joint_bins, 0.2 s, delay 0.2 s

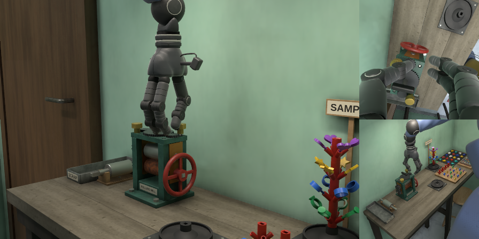R joints 137 24 -121 110 -66 36 -30, 691 -69 1021, 1 1 -100, -93 -38 -1, 33, tips 0 -25 175, 15 30 178, -15 30 178. Torso joints 500. Camera 223 -845 1172, 53 83 -15, 84 -54 -1

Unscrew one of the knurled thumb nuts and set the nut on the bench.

127 128 127 124 127 128 124 79 128 127 128 128 128 128 128 128 128 128
